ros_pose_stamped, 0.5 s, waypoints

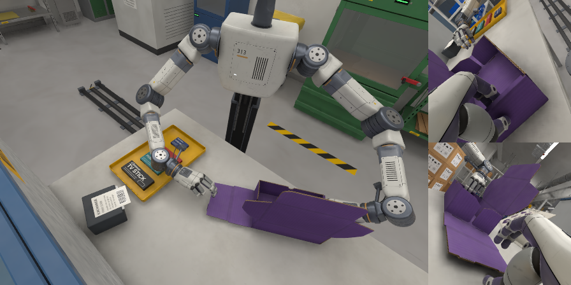R 546 -40 922, 17 65 -74, 18 72 67, 50, tips 15 14 124, 24 79 126, 7 79 126, -10 40 67, -21 39 60. L 513 390 934, 3 -17 -99, 11 98 -17, 3, tips 17 -39 122, 23 -58 125, 6 -55 125, -10 -43 56, -22 -42 51. Base. Camera 943 39 1663, -66 -13 -74, -27 96 8
right_pose: {position: {x: 0.5459, y: -0.0401, z: 0.9216}, orientation: {x: 0.116, y: 0.926, z: 0.356, w: 0.046}}
right_gripper: {position: 0.0502}
right_thumb: {thumb_x: 0.0150, thumb_y: 0.0138, thumb_z: 0.1244}
right_index: {index_x: 0.0235, index_y: 0.0790, index_z: 0.1257}
right_middle: {middle_x: 0.0066, middle_y: 0.0791, middle_z: 0.1255}
right_ring: {ring_x: -0.0099, ring_y: 0.0403, ring_z: 0.0665}
right_little: {little_x: -0.0209, little_y: 0.0386, little_z: 0.0600}
left_pose: {position: {x: 0.5134, y: 0.3901, z: 0.9337}, orientation: {x: 0.053, y: 0.995, z: -0.084, w: 0.019}}
left_gripper: {position: 0.0027}
left_thumb: {thumb_x: 0.0166, thumb_y: -0.0389, thumb_z: 0.1224}
left_index: {index_x: 0.0231, index_y: -0.0580, index_z: 0.1254}
left_middle: {middle_x: 0.0056, middle_y: -0.0551, middle_z: 0.1249}
left_ring: {ring_x: -0.0105, ring_y: -0.0432, ring_z: 0.0555}
left_little: {little_x: -0.0220, little_y: -0.0415, little_z: 0.0509}
base: {forward: 0.0000, left: 0.0000, turn_left: 0.000}

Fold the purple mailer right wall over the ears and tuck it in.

right_pose: {position: {x: 0.5470, y: -0.0386, z: 0.9205}, orientation: {x: 0.116, y: 0.927, z: 0.354, w: 0.045}}
right_gripper: {position: 0.0508}
right_thumb: {thumb_x: 0.0151, thumb_y: 0.0142, thumb_z: 0.1235}
right_index: {index_x: 0.0237, index_y: 0.0796, index_z: 0.1259}
right_middle: {middle_x: 0.0065, middle_y: 0.0793, middle_z: 0.1256}
right_ring: {ring_x: -0.0099, ring_y: 0.0397, ring_z: 0.0662}
right_little: {little_x: -0.0211, little_y: 0.0393, little_z: 0.0598}
left_pose: {position: {x: 0.5099, y: 0.3953, z: 0.9217}, orientation: {x: 0.056, y: 0.992, z: -0.111, w: 0.018}}
left_gripper: {position: 0.0000}
left_thumb: {thumb_x: 0.0208, thumb_y: -0.0720, thumb_z: 0.1044}
left_index: {index_x: 0.0199, index_y: -0.0384, index_z: 0.1169}
left_middle: {middle_x: 0.0049, middle_y: -0.0377, middle_z: 0.1153}
left_ring: {ring_x: -0.0107, ring_y: -0.0435, ring_z: 0.0553}
left_little: {little_x: -0.0216, little_y: -0.0415, little_z: 0.0509}
base: {forward: 0.0000, left: 0.0000, turn_left: 0.001}
